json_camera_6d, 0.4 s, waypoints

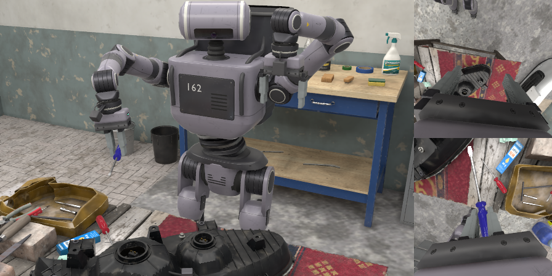R -259 39 1345, 13 95 29, -99 10 10, 21. L 202 -101 1236, 2 93 37, 89 16 -43, 94. Camera 1655, -2 -93 -37
{"right": {"position": [-0.259, 0.039, 1.345], "rotation": [-0.064, 0.295, -0.953, -0.990, 0.101, 0.098], "gripper": 0.021}, "left": {"position": [0.202, -0.101, 1.236], "rotation": [0.455, -0.340, 0.823, 0.890, 0.156, -0.427], "gripper": 0.094}}

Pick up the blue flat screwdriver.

{"right": {"position": [-0.257, 0.028, 1.361], "rotation": [-0.550, 0.356, -0.756, -0.824, -0.084, 0.560], "gripper": 0.000}, "left": {"position": [0.203, -0.101, 1.236], "rotation": [0.455, -0.340, 0.823, 0.890, 0.156, -0.427], "gripper": 0.094}}
